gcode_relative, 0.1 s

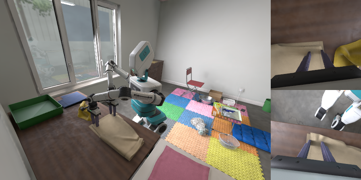R 355 -63 779, 0 0 -100, -41 91 0, 45. L 536 16 780, 0 0 -100, 41 -91 0, 45. Base. Camera 613 864 1478, -44 -80 -41, -88 47 3

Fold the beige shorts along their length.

T1 G91 G1 X0.1 Y0.1 Z-1.7
T2 G91 G1 X-0.1 Y0.1 Z-2.3
